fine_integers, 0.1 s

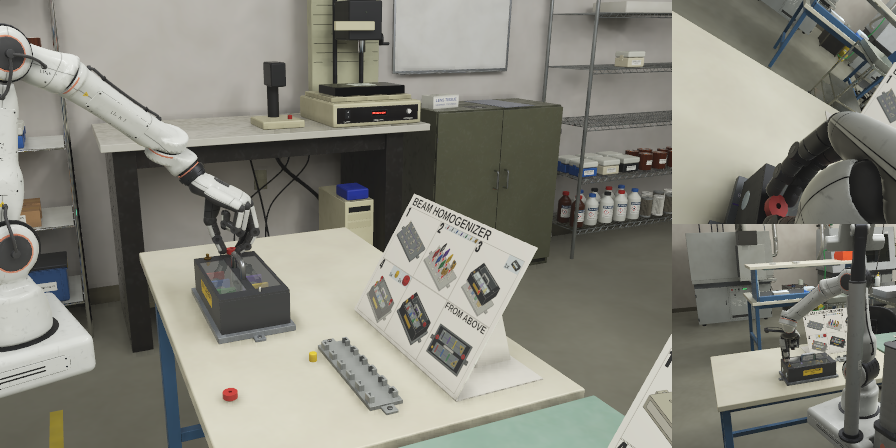R 573 46 118, -1 -1 -100, 87 -50 0, 18, tips 20 45 177, 34 84 178, 9 84 177, -15 61 80, -31 59 72. Camera -135 -1315 625, 58 76 -29, 80 -60 0
57311,4623,11820,27112,15726,-192,1753,2025,4508,17691,3381,8352,17799,934,8431,17738,-1464,6078,7960,-3107,5924,7238

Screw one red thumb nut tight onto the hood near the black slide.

57383,4683,11750,27855,14402,-201,255,2276,5798,17334,3279,7659,17638,881,7820,17518,-1499,6127,7921,-3022,5871,7269
